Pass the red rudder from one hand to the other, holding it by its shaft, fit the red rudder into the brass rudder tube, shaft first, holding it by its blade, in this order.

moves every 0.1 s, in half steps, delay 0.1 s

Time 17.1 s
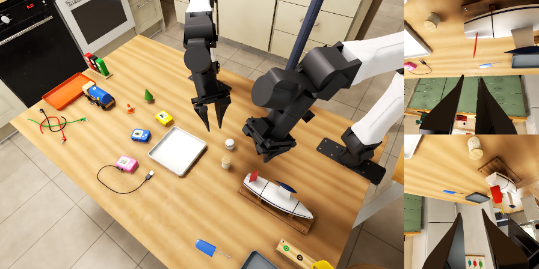C554 R498634354520571432596499527030 L528635328456588480537497407024

L512482505
hold
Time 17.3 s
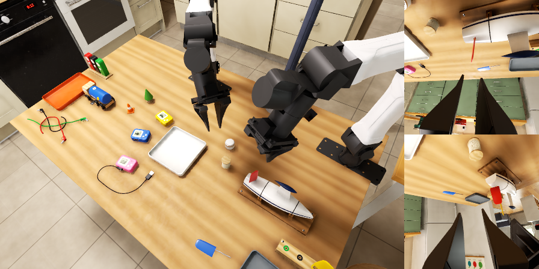C554 R498635354520571433596498527030 L529635328458589480537497407024

hold
hold
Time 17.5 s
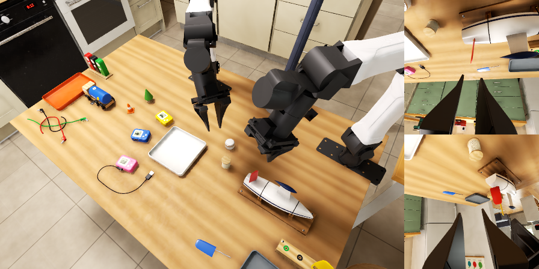C554 R498635354520571433596498527030 L529635328459589480537497407024

hold
hold
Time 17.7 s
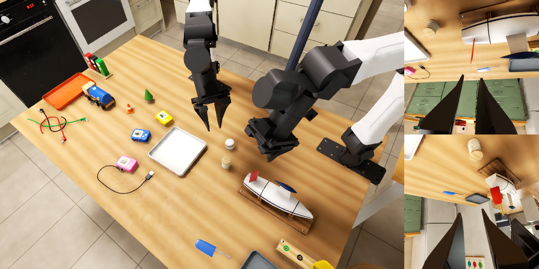C554 R498635354520571433596498527030 L530635328459589480537497407024

hold
hold
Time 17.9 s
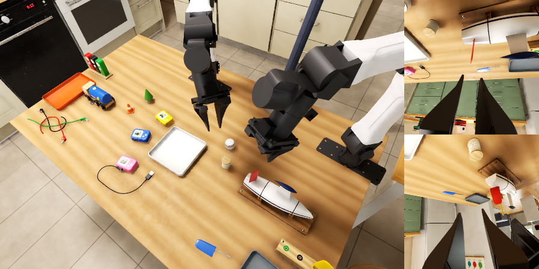C554 R498635354520571433596498527030 L530635328459589480537497407024

hold
hold
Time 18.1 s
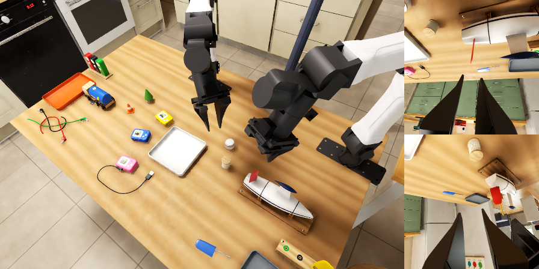C554 R498635354520571433596498527030 L530635328459589480537497407024

done
